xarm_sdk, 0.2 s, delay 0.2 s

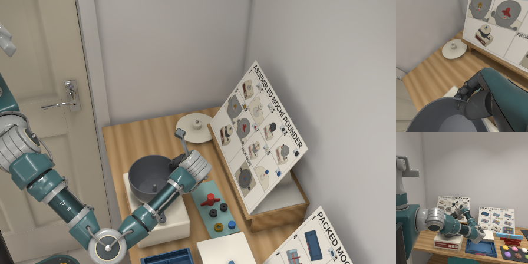R 495 -221 194, -40 61 -68, 92 27 -30, 0, tips 15 39 124, 22 51 126, 5 53 125, -13 53 121, -27 48 109. Base. Camera -43 -1171 1449, 39 58 -71, 85 -53 3
arm.set_servo_cartesian([495.3, -221.0, 193.7, -156.3, -41.7, 89.9])
arm.set_gripper_position(0)
arm.move_thumb(14.9, 39.3, 123.8)
arm.move_index(22.0, 51.0, 125.6)
arm.move_middle(5.0, 53.5, 125.3)
arm.move_ring(-13.2, 52.7, 120.6)
arm.move_little(-27.1, 48.5, 109.1)
base.move(0.0, 0.0, 0.0)

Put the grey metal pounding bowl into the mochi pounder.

arm.set_servo_cartesian([495.0, -221.4, 180.4, -155.6, -41.5, 89.4])
arm.move_thumb(21.7, 75.3, 103.7)
arm.move_index(18.7, 31.1, 115.6)
arm.move_middle(5.0, 44.5, 121.3)
arm.move_ring(-11.5, 43.9, 116.1)
arm.move_little(-27.0, 48.4, 109.1)
base.move(-0.1, -0.1, 0.0)
